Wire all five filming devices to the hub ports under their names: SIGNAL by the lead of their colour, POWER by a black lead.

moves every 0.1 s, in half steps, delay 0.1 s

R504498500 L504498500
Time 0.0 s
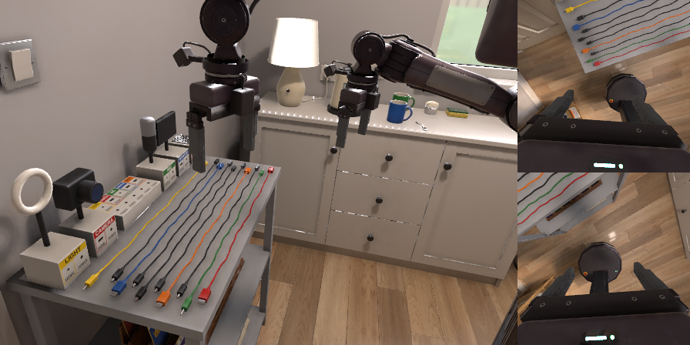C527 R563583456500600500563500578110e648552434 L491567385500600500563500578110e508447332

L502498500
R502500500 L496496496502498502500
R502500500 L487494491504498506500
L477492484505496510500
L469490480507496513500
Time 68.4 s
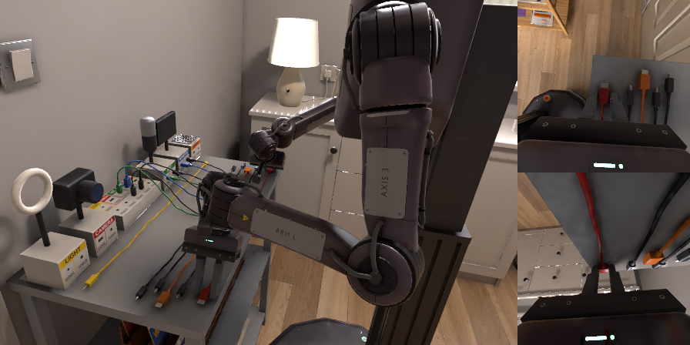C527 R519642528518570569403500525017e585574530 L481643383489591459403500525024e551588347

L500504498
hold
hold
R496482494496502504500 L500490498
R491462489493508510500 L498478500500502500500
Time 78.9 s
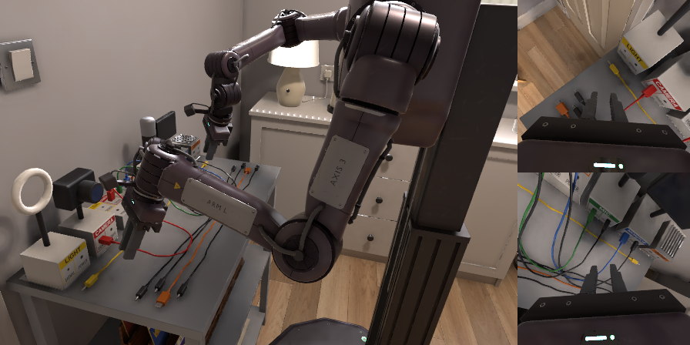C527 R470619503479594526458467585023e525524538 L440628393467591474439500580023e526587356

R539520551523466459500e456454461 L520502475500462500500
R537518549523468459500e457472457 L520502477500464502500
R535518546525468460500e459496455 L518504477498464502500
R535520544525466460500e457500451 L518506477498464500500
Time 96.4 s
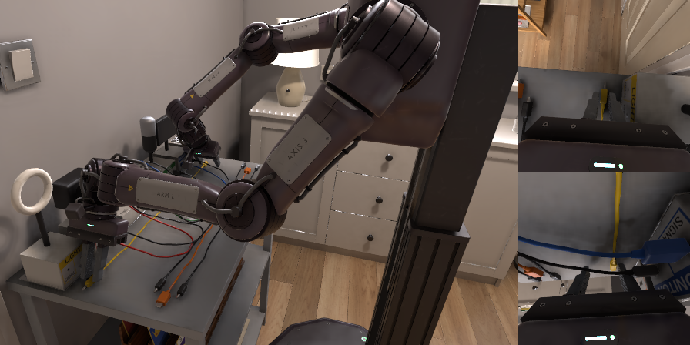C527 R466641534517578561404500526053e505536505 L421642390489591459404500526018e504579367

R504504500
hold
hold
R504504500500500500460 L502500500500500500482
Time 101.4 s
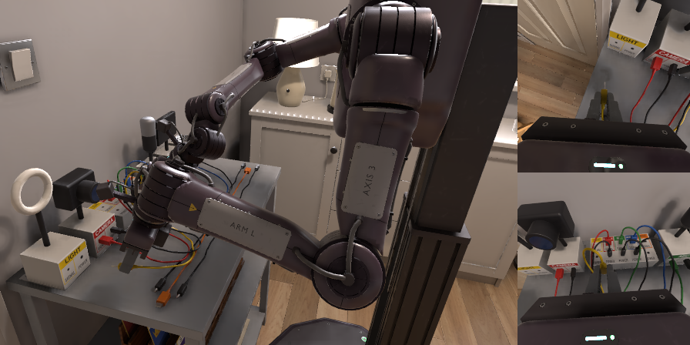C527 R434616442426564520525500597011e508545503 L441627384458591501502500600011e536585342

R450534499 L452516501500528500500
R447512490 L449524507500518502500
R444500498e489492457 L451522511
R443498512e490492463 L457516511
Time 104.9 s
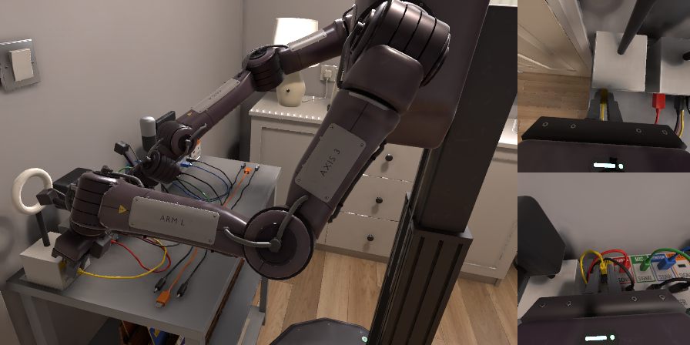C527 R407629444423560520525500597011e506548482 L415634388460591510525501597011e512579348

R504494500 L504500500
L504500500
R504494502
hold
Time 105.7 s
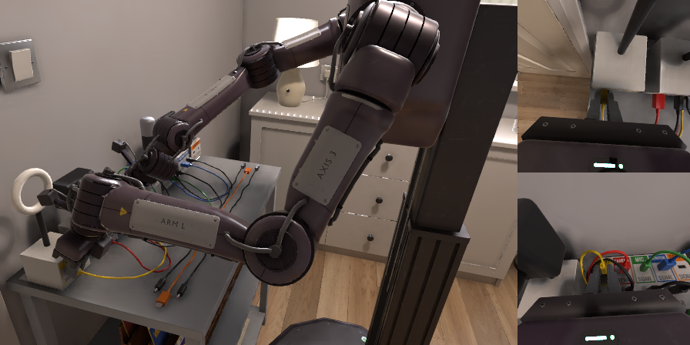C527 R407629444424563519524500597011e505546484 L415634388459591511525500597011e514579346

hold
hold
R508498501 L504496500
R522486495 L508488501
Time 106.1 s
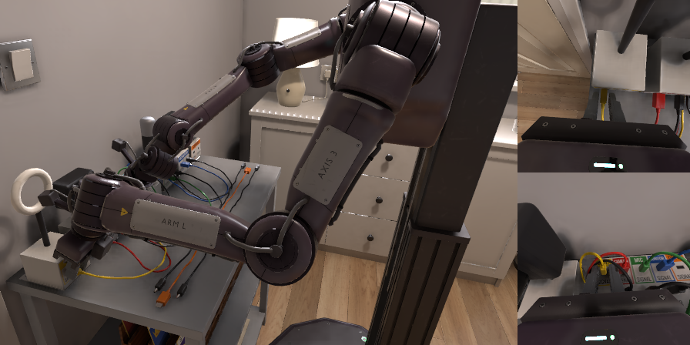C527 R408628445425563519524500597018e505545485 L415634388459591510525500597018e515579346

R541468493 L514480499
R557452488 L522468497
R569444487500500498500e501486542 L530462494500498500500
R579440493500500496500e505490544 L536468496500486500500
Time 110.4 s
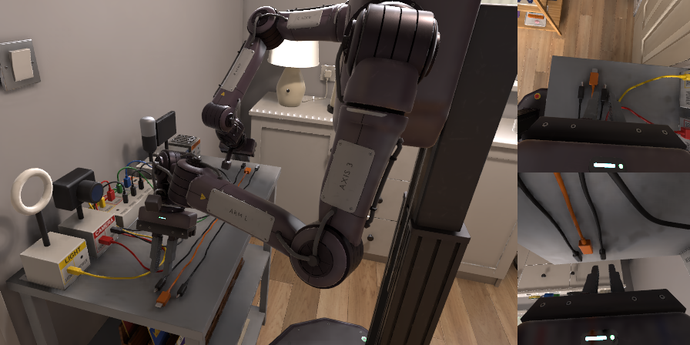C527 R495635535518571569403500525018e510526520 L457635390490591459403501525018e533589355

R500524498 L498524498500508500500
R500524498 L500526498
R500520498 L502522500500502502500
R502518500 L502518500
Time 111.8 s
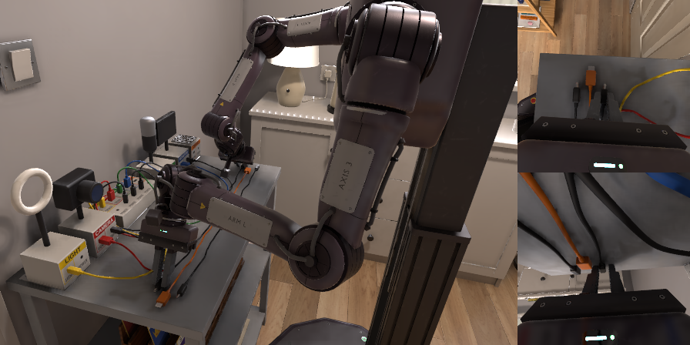C527 R495642535518570569403500525018e509532517 L457643389487590459405500530011e531588353

hold
hold
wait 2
R510482495498502502500 L500490500
R523466489495506508500 L504478500
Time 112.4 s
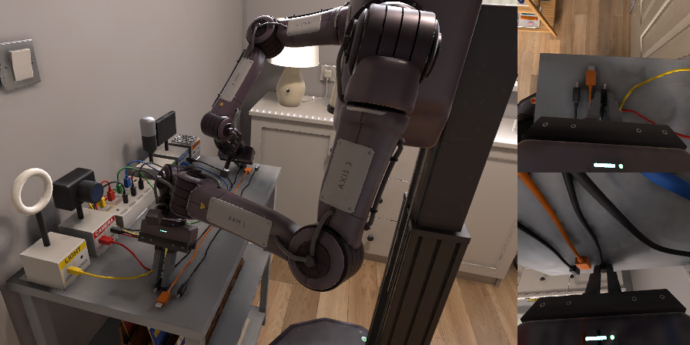C527 R494642535518571569403500525011e509532517 L457643389488590459405500530011e531588353

R551470479489516521500 L518472499500508500500
R578486469480528533500e549464575 L536472496500516500500
R572490465477532539500e557466574 L555480492500522500500e544498475
R547486463477534541500 L565490488500526500500
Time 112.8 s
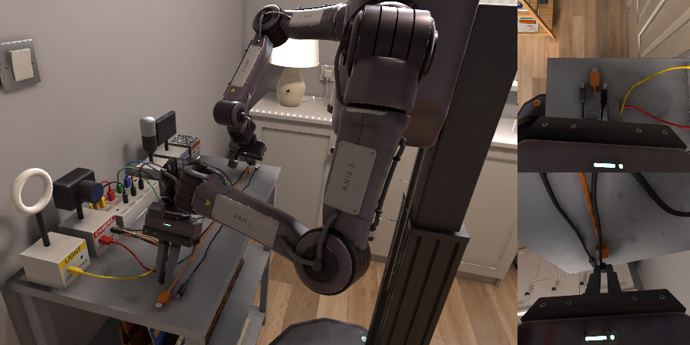C527 R504637531514579560408488537011e516524529 L460638389485591460407500536011e536588351

R502478466475534538500 L559494488500530500500
R462470469475532538500 L543492491500532500500
R440468470477532539500e555492542 L518488499500534500500
R434466470477532541500e554498536 L493484508500534498500
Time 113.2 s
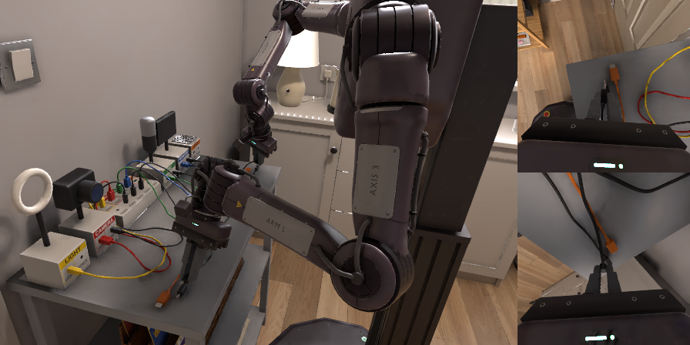C527 R506632523501591542427472562011e529518542 L473635387476590465417500556011e546585341

R432464465477532541500e540496525 L473480512500534498500
R427464457477532541500e521496515 L461478515500534500500
R424466439477532541500 L457478517500534502500
R421468423477532539500 L457482515500534502500
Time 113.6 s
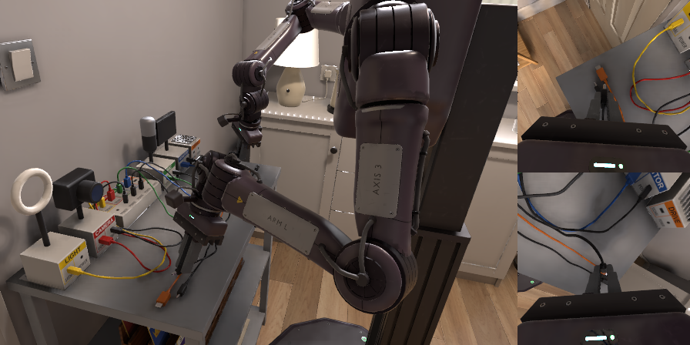C527 R491624515481594527456467583011e538517548 L468631390468591472435501576011e545585340

R426476407480528533500e452510469 L457484511500534500500
R432482399484522529500e435512456 L457486509500534500500
R435484395486520527500e431522445 L459488507500534500500
R437486394484520525500e432522439 L462490505500534502500
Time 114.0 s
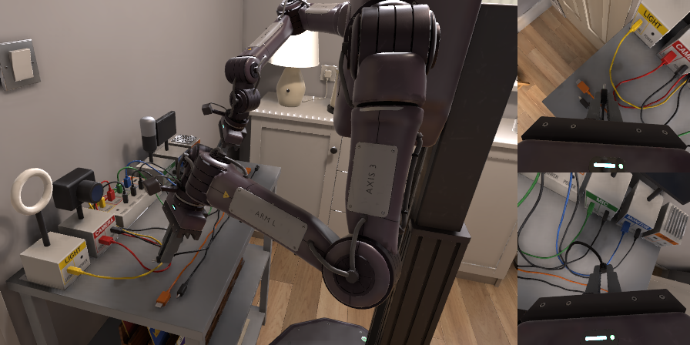C527 R472618493460590519486473595011e525521538 L456628393461591483460501592011e541587344

R437486394484520525500 L464492504500534502500
R439484396486518525500 L464494502500534500500
R439486396486518525500e445528418 L466498500502534500500
R437486396486520525500e453542417 L466502498500534500500e474496500
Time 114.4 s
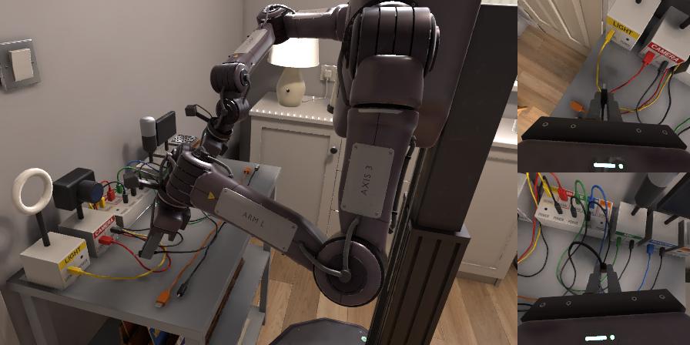C527 R459616472448584516502482598011e514525527 L449626394458590492483501599011e539587346

R437484396486520525500e475572424 L464502496500534500500e464490494
R436486402486518523500e491586431 L462504495500534500500e463488490
R426500431489514519500e498566444 L458510499500534500500
R420520463493510516500 L456514503500530500500
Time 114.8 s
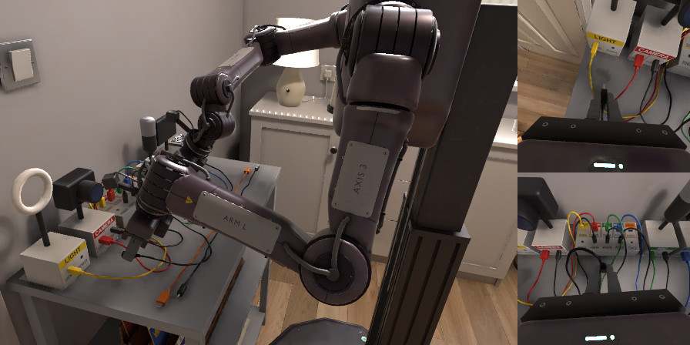C527 R445613448436575517520495598011e508539508 L440628393458590504510500600011e533585344

R432544492495506510500 L453518509500518500500
R450558505 L455522511500508502500
R454546501 L461518513500502502500
R452524491 L465510510
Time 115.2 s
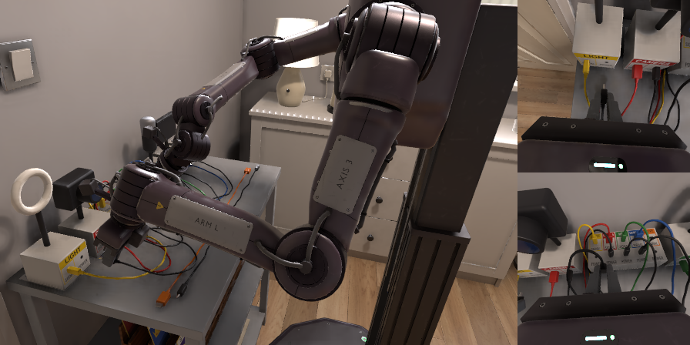C527 R429622443432571518526500597011e506544499 L429632394459591510525500597011e524583344

R454508491 L473504508
R462500499e492492465 L482502507
R478498505 L492500505
hold
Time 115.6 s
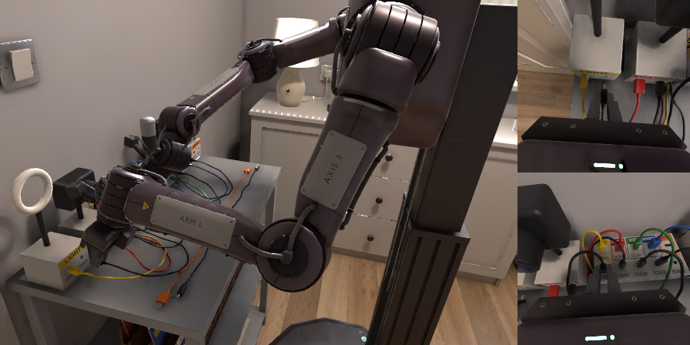C527 R418626441432571518525500597011e505543490 L422634396459590510525500597011e518581346

hold
L504496500
hold
hold
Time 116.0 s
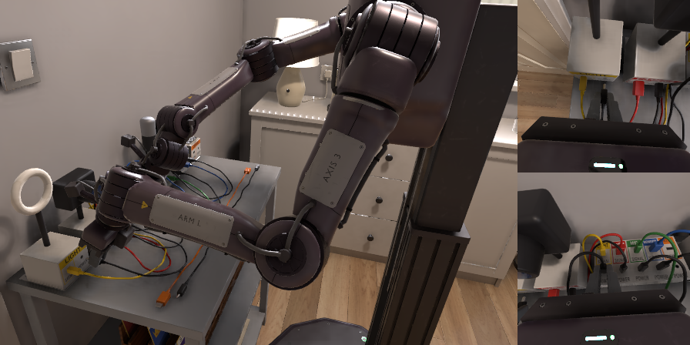C527 R418626442432571517525500597011e505544490 L422634396458590510525500597011e519581346

hold
R504498502
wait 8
L504498502
hold
hold
hold
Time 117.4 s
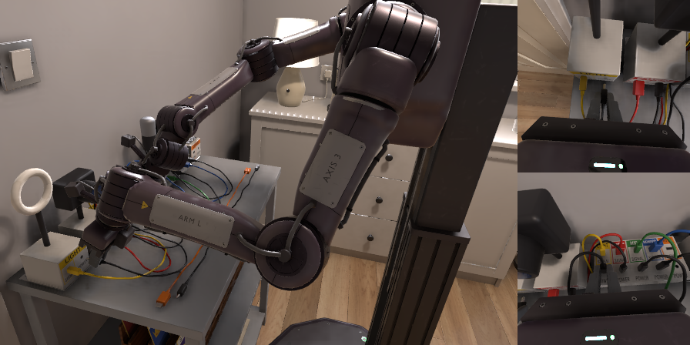C527 R418626442432571517525500597011e505544490 L422634396458590510525500597011e519581346

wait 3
L494496504
L488496505
R502502502 L488498505
R502508502 L488498505
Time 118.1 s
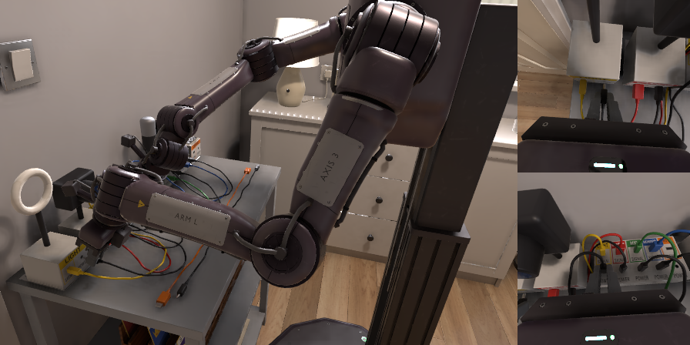C527 R418626442432571517525500597011e505544490 L420634397459590510525500597011e517581347

R504514500 L488496505
R504518500 L486498505
R506524500 L480498507
R506530500 L475498508
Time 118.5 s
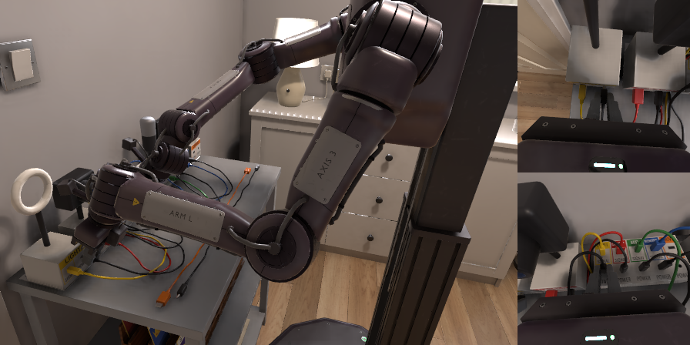C527 R418628442430569518526501597011e505545489 L418634397460591510525501597011e514580349

R506534500 L473498508
R506536500 L475498508
hold
R506528500 L480498507
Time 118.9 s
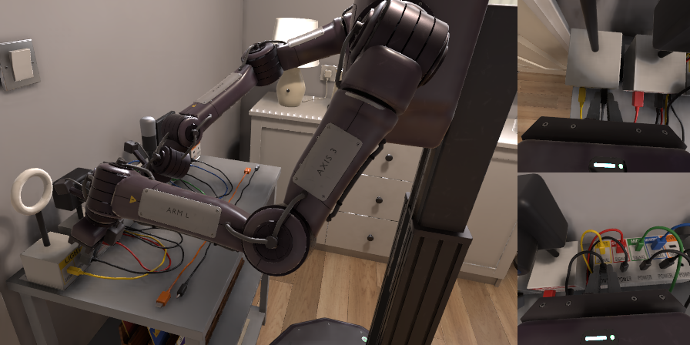C527 R418629442429568518526500597011e505546488 L417634397460591510525501597011e512580350

R506512500 L492498503
R506498500 L504498500
R506494500 L506498500
hold
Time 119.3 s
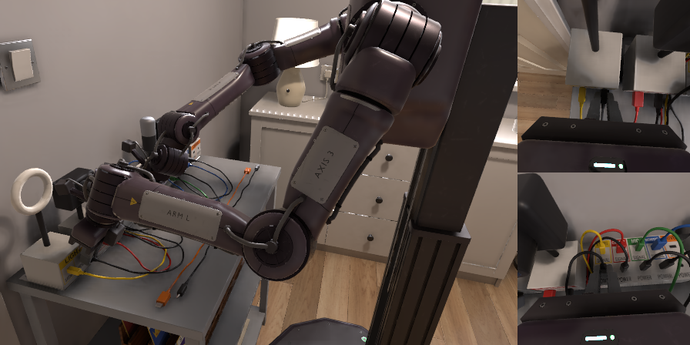C527 R418629442432571518525500597011e505546489 L417634397459591510525500597011e514580349

R506494502
hold
R506494502500500500513 L504498502500500500513
hold
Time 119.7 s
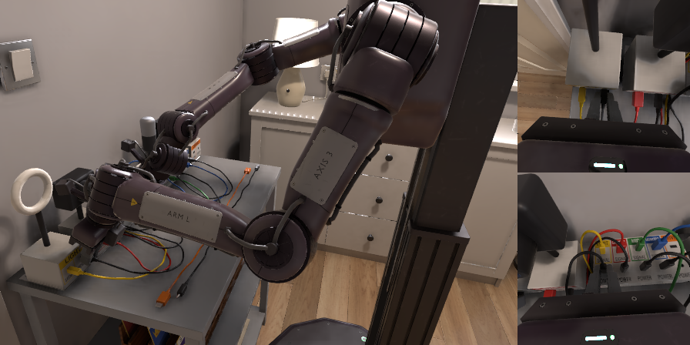C527 R418629442432571517525500597011e505545490 L417634397459590510525500597011e515580349

hold
hold
hold
hold
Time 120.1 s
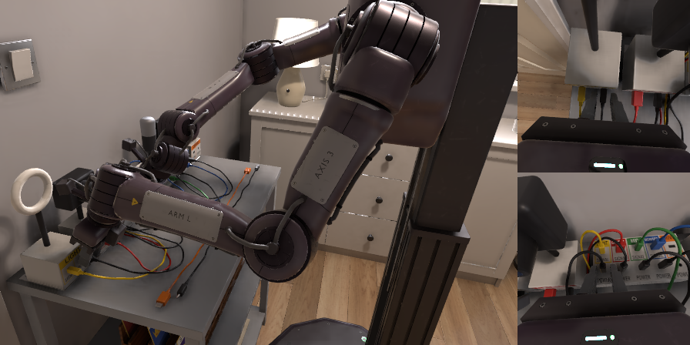C527 R418628442432571517525500597024e505545490 L418634397459590510525500597024e515580349

hold
Le511514521
Le527528544
Le532530554
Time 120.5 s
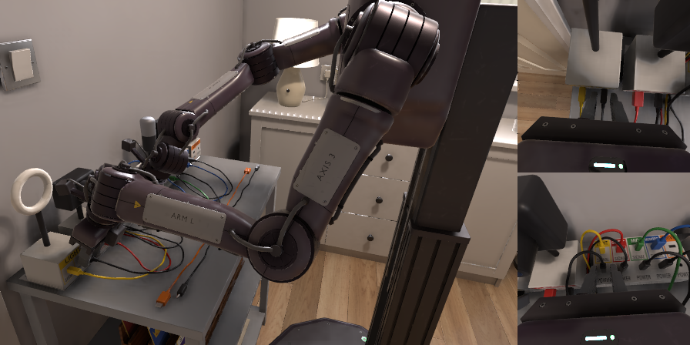C527 R418629442432571517525500597024e505545490 L418634397459590511525500597024e516582350

Le532526554
L502498500e529520552
Le525516548
Le521512545
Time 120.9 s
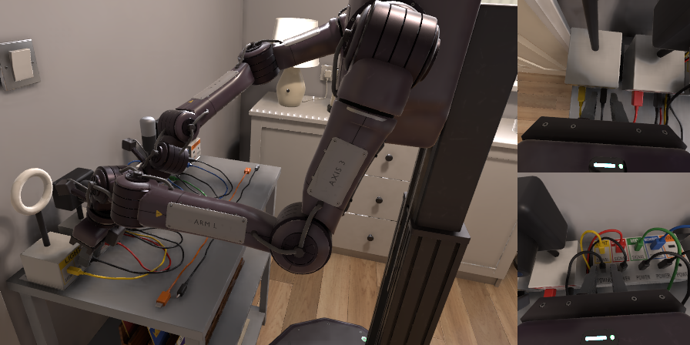C527 R418628442432571517525500597024e505545490 L418634397459591511525500597024e524588362

Le517508543
L502498500e515504541
Le511502541
Le507500541
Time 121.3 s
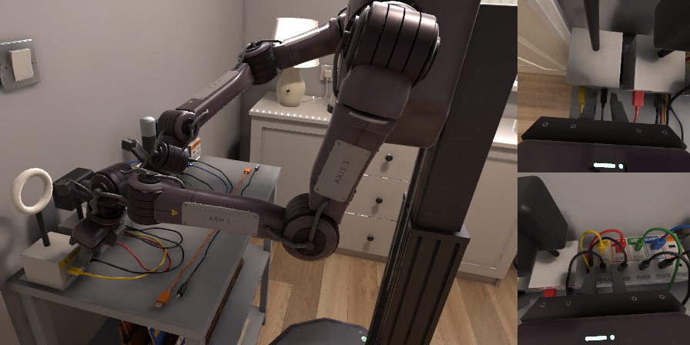C527 R418628442432571517525500597024e505545490 L418634397459591511525500597024e529590373

Le503498542
Le499496542
Le497494542
R510490499 L508490499e498494532
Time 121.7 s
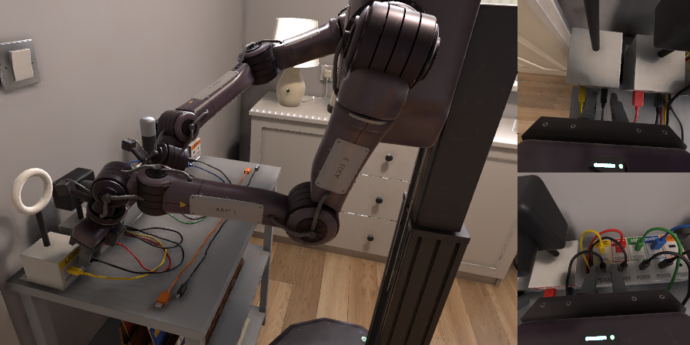C527 R418628442432571517525500597024e505545490 L418634397459590511525500597024e531590383

R524476496 L518474495e507500509
R539460493e499488522 L535462492496504500500
R553446487e500488526 L553458485490510495500
R567440488500502500500e504496528 L567468480485518491500
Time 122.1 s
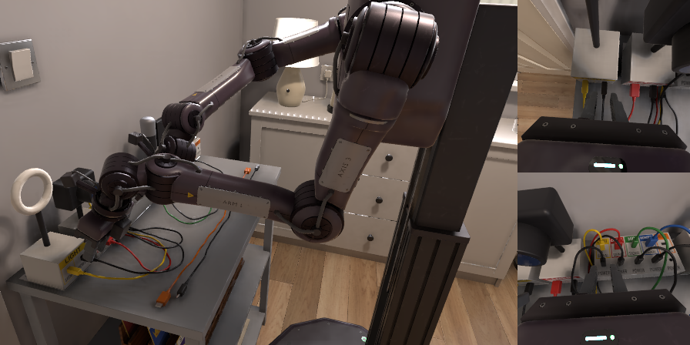C527 R426620440432571517525500597024e505543495 L425627395460591509528503596024e535591382

R576444497500506498500e516524529 L576488475475528486500
R577454519498514498500e538568531 L574504475471534482500
R573474553494528496500e562604528 L562508478471534482500
R567492579492536495500e591626512 L551506483471534482500
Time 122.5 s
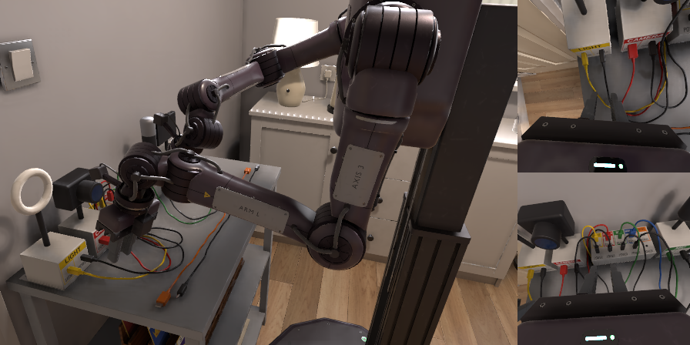C527 R440611442434572521532502595024e510550501 L439626390471596500548514587024e540592370

R564502592492540495500e614630500 L543504485471532482500
R566510599492542495500e623608496 L537506486471532484500
R571514603492546493500e616576508 L533504486471534484500
R573514605492548493500e604554511 L531502486469536482500
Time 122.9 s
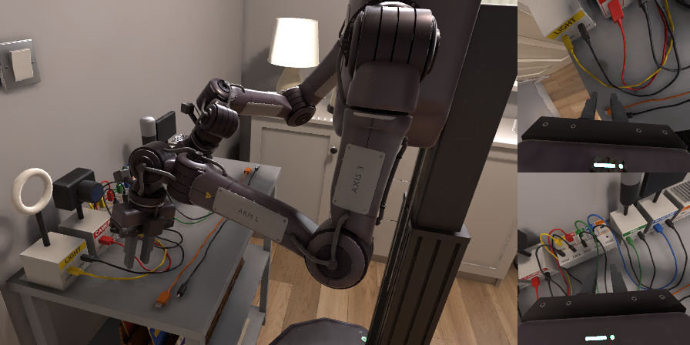C527 R454611462445576534559506580024e533577502 L447628387481597484571524567024e538590358

R573518603492548493500e590538504 L527502486469536482500
R572522601492548493500e582528499 L525502488469534482500e464484468
R572524599490548493500e574520501 L523502487469534482500e462482471
R572528597490548495500e570516499 L521500487469536482500
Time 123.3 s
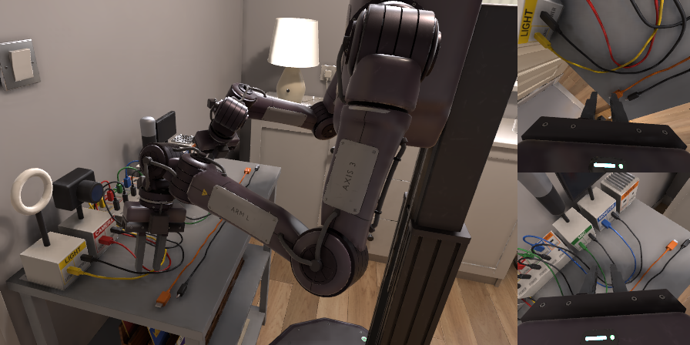C527 R469616485464582545584507553024e555587503 L453628384488593465589526538024e532587349

R572532595490550495500 L519500489469536482500
R570532593490550493500 L519500489471534482500
R570532591490548493500 L519500489471534482500
R568534589490548493500 L519502491469536482500
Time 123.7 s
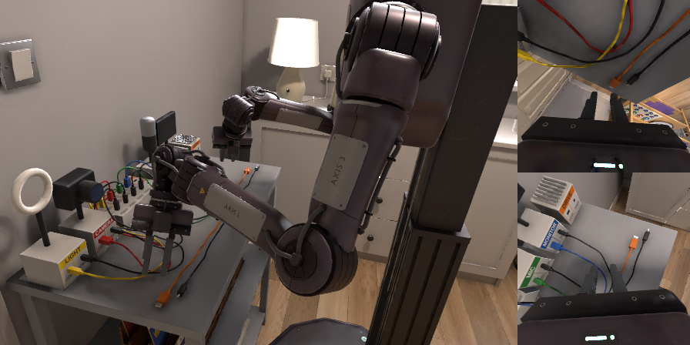C527 R485623506487587548598506517024e571590503 L457629381489584447598517507024e526584344

R565536584492548493500e531502486 L515508491471534484500
R559540574492544495500e521502487 L513516491473530484500
R541540547494534496500 L508520495481522487500
R521536519496522498500 L504522496488514493500
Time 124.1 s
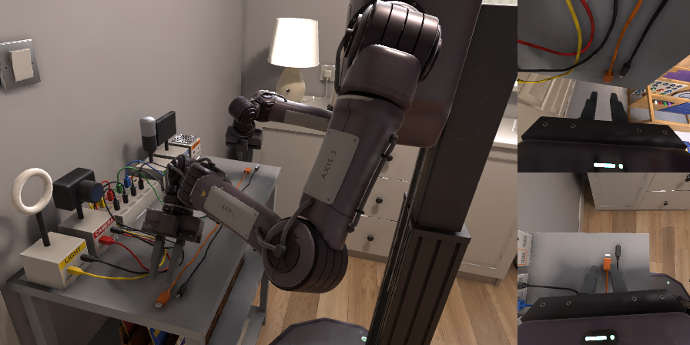C527 R498632524506590543598501482024e579590500 L460631379484573434598503480024e522581343

R506520506498510500500 L502514498494508498500
hold
R502498498500500500500
R502498498
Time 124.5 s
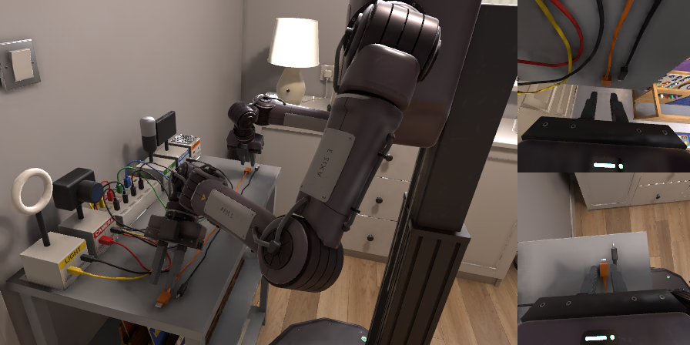C527 R499635525510591541597500475024e580590501 L460634379482571432597500475024e520581343

hold
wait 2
R500498498 L500500498
hold
R500500498
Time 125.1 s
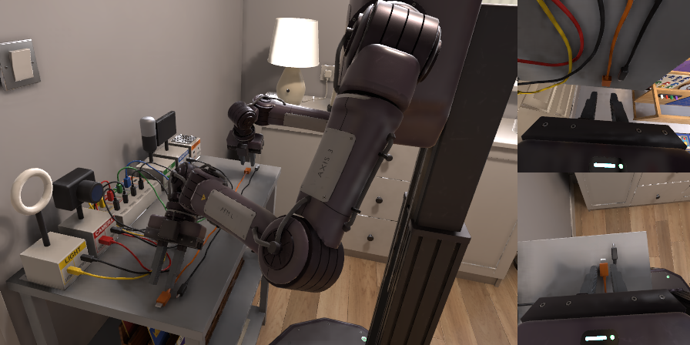C527 R499635525510591541597500475024e579590500 L460634379482571432597500475024e520581343

hold
hold
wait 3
R502508498 L502510500
R500518498 L504522498
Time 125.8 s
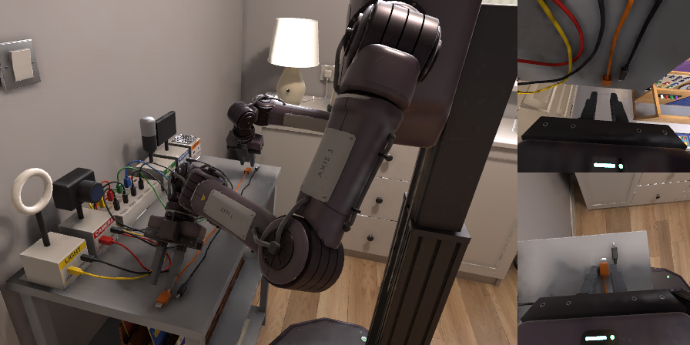C527 R499636525510591541597500475024e579590500 L460634379482571432597500475024e520581343

R500522498500502500500 L502526498
R500524500 L502524500
R502522500 L502520500
R502516500 L502516500
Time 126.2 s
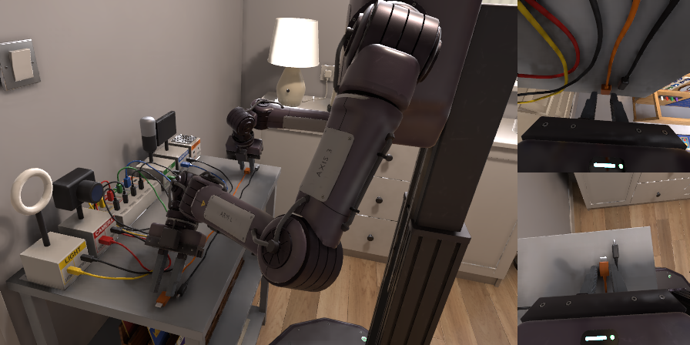C527 R499640525511591541597500475024e579589503 L460639379482571432597500475024e520581344

R502508498 L502510500
R502504498
hold
hold
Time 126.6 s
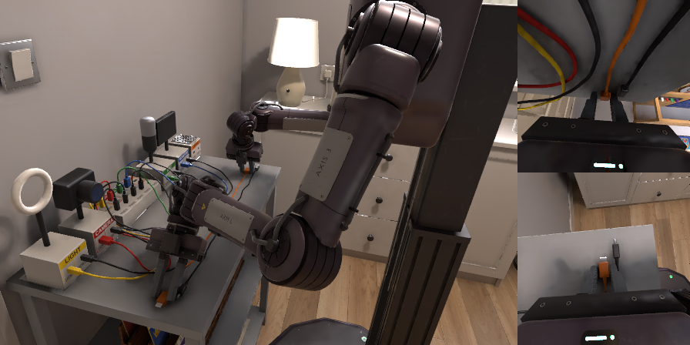C527 R499642525511591541597500474024e579589505 L460642379482571432597500475024e520581344

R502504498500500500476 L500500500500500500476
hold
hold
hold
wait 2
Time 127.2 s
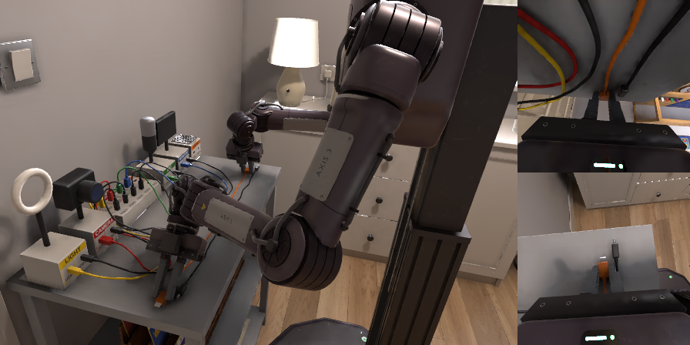C527 R499642525511590541597500474017e579589505 L460642379482571432597500475017e520581344

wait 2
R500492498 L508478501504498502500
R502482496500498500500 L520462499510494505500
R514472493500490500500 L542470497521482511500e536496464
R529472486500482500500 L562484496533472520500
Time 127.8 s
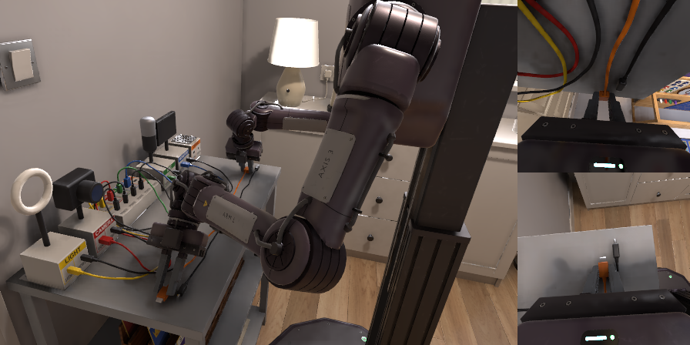C527 R498641524511591541597500475017e579589504 L462638379482573434597503477017e522581342

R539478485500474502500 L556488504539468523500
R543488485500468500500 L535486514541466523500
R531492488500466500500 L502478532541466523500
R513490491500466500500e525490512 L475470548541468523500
